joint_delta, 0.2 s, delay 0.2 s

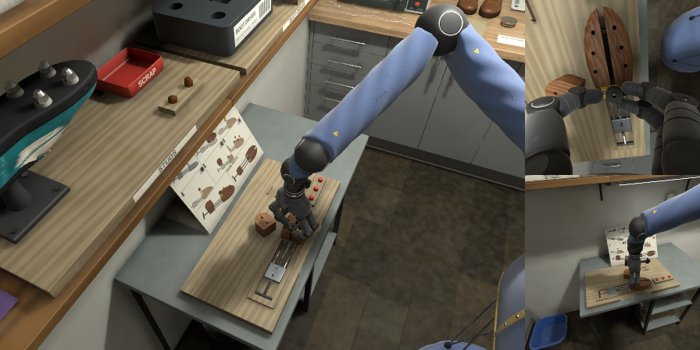R joints 126 14 -131 100 -54 28 8, 780 -29 90, 1 0 -100, -97 26 -1, 26, tips 0 -26 159, 15 23 160, -15 23 160. Torso joints 552. Base. Camera 536 659 1150, 29 -60 -74, -91 -41 -3

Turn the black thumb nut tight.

R539466433510587523059500t500501500i500500500m500499500 B500500500
